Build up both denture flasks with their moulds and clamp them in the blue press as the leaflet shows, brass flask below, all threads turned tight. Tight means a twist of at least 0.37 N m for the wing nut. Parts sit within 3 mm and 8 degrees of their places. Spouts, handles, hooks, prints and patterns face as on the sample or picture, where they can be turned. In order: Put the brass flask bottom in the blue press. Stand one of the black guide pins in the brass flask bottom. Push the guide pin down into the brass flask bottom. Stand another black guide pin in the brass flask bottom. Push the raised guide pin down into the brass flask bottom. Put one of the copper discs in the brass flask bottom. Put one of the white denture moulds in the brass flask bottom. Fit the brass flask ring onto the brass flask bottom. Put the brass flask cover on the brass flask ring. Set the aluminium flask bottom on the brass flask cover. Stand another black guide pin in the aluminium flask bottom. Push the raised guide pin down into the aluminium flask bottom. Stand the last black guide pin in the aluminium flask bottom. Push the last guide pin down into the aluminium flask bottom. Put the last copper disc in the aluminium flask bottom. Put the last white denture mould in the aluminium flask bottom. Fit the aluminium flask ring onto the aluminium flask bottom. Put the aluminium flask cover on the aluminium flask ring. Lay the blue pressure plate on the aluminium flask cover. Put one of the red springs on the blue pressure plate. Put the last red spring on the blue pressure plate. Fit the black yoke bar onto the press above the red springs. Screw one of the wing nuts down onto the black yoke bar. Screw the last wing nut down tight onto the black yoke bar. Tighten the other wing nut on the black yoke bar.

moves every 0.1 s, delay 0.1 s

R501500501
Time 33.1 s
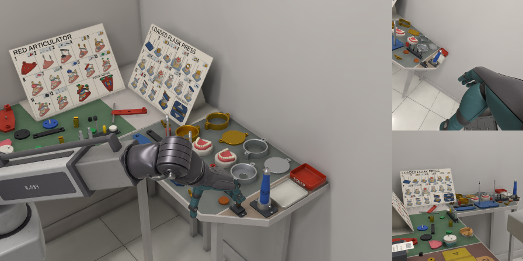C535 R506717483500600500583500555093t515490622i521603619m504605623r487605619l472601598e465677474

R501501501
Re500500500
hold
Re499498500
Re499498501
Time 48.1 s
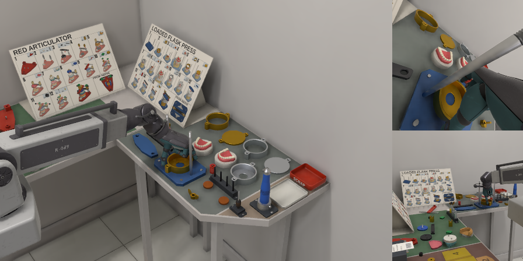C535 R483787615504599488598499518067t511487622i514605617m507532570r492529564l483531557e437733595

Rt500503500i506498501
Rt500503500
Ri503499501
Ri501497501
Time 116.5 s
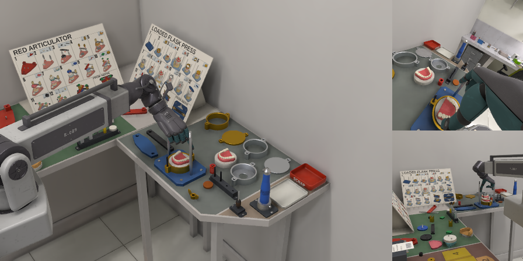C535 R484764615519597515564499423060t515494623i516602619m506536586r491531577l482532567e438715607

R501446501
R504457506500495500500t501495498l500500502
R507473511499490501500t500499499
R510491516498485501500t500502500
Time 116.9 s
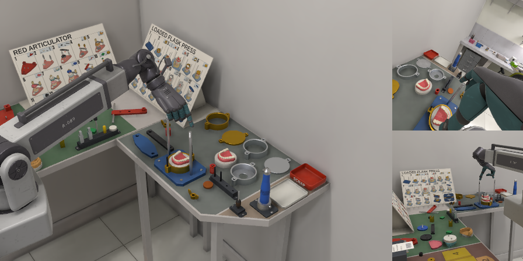C535 R484742615518597516566499425067t515488622i515603619m506536587r491532578l482532570e438697608

R512505519498483502500
R513513521497482502500
R513514521497481502500
R512513521498481501500
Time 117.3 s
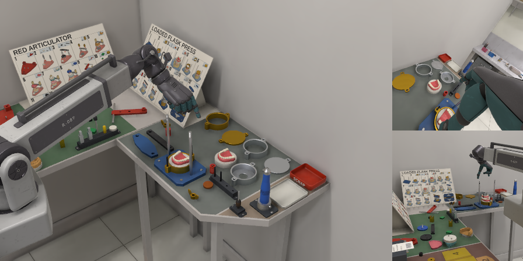C535 R489742623512598515582499443065t515490622i515603619m506536587r491532578l482532570e442697610

R512513521498481501500
R512514521498481501500
R512513521498481501500
R512513521497481501500
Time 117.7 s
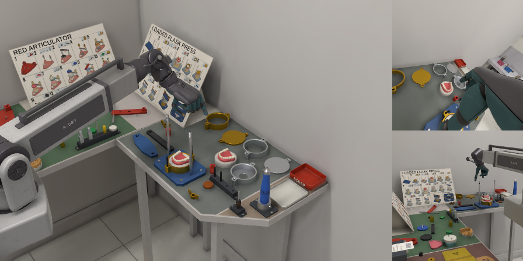C535 R493747632506599514594499467065t515490622i515603619m506536587r491532578l482532570e446701613

R512513521497482500500
R512514521498481500500
R512513521498481500500
R512513521497481500500
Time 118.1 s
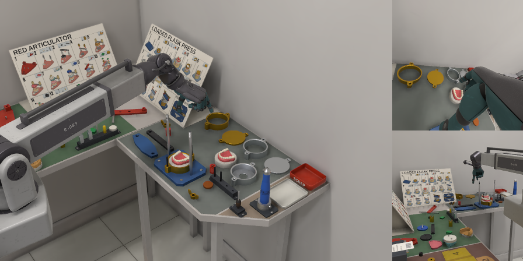C535 R498753641502599510600499494065t515490622i515603619m506536587r491532578l482532570e452705616

R512513521497481500500
R511513521497482500500
R511513521498482499500
R511514520498482499500
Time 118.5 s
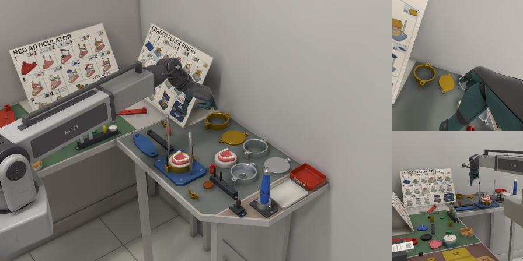C535 R502758650500600505598499521065t515490622i515603619m506536587r491532578l482532570e459709620

R512513520497481499500
R512513521497481499500
R511513521498481499500
R511513521498482498500
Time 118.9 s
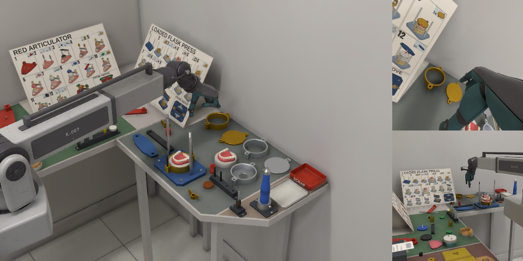C535 R507764659500600501588499547065t515490622i515603619m506536587r491532578l482532570e466714625

R511513521498482498500
R511513521498481498500
R511513520498481498500
R511513520498481498500
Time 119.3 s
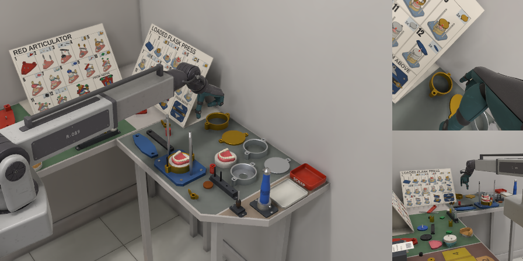C535 R511770668503600497572499569065t515490622i515603619m506536587r491532578l482532570e474718630

R511513520499482498500
R511513520499482497500
R511513520499482497500
R510514519499482497500
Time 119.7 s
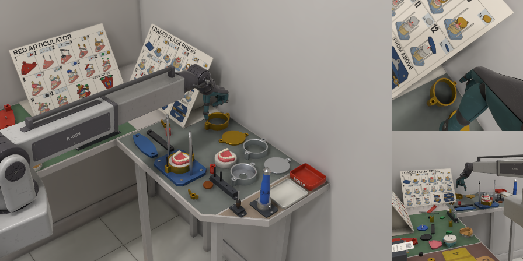C535 R516775677508600496551499586065t515490622i515603619m506536587r491532578l482532570e483723636

R509515517499484498500
R506517511500490499500
R503518505500495499500
R501512501
